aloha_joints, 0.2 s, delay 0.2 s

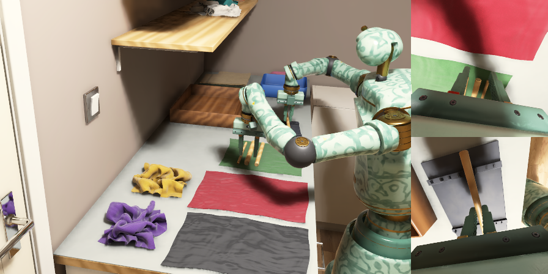R joints 110 69 -90 128 131 -113 2, 430 -290 59, 1 0 -100, -100 -7 -1, 12. L joints 95 30 -66 92 135 -140 20, 563 154 80, 0 0 -100, 100 -5 0, 40. Torso joints 193. Base. Camera 466 1579 740, 16 -91 -39, -98 -19 3
[1.653, 0.518, -1.149, 1.606, 2.359, -2.448, 0.356, 0.36, 1.921, 1.199, -1.563, 2.232, 2.281, -1.972, 0.039, 0.11, 0.193, 0.000, 0.000, 0.000]

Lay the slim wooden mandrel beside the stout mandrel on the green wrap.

[1.652, 0.518, -1.148, 1.605, 2.358, -2.448, 0.356, 0.36, 1.941, 1.091, -1.573, 2.212, 2.295, -1.968, 0.150, 0.08, 0.193, 0.000, 0.000, 0.000]
